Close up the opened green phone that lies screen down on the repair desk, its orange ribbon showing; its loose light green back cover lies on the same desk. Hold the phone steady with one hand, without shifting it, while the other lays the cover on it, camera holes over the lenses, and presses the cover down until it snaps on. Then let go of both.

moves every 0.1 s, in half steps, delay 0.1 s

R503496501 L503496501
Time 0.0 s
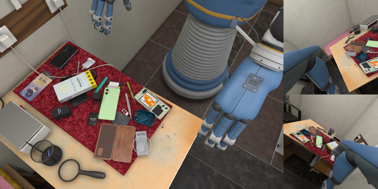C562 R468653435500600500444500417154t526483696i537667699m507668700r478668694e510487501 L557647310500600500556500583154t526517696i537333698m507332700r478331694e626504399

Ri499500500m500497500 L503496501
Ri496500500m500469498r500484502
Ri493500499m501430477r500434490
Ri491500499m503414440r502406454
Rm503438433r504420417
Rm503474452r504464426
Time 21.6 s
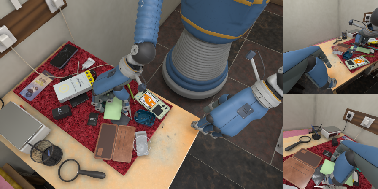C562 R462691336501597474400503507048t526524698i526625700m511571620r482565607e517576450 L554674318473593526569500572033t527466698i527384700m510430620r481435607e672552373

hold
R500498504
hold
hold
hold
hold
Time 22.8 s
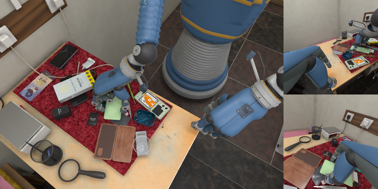C562 R462691336497597474400499507040t526530698i527620700m511570620r482565607e519575450 L554675318473593526569500572033t526466698i527384700m510430620r481435607e672552373

Rt500505500i500494500
Rt500506500i500494500
Rt500507500i500494500
Rt500507500i501494500
Rt500502500i500498500
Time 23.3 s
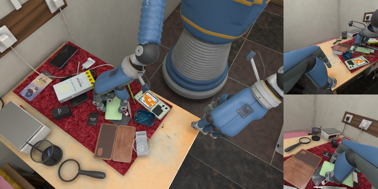C562 R462690336496597474400498507029t526538698i527613700m511570620r482565607e520575450 L554674318473593526569500572033t527466698i527384700m510430620r481435607e672552373

Rt500504499i500495499m500500498r500500498
Rt500505499i500494499m500499495r500500495
Rm500499495
Rm500499495r500500495
Ri500498499m500500495r500500495
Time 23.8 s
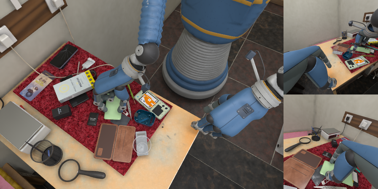C562 R462690336496597474400498507023t526540698i528609700m511570614r482565601e520574450 L554674318473593526569500572033t527466698i527384700m510430620r481435607e672552373

Rm500500495
Rm500500495r500501496
R500496504m500500495r500501496
R500494504
R500490504m500501496r500501497
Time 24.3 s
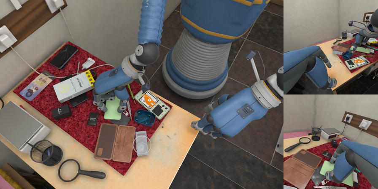C562 R462690336496597474400498507023t526540698i528609699m511570606r482566594e520574450 L554675318473593526569500572033t527466698i527384700m510430620r481435607e672552373

R499484503
R501476502m500502498r500502498
R501468502
R502460503
R500458504
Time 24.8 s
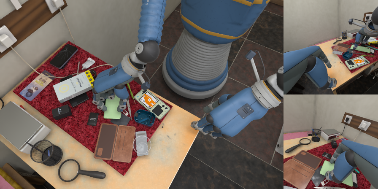C562 R462686336496597474400498507024t526540698i528609699m511572603r482568592e520572450 L554674318473593526569500572033t527466698i527384700m510430620r481435607e672552373

hold
hold
R500492504
hold
R499496503500500500500
hold
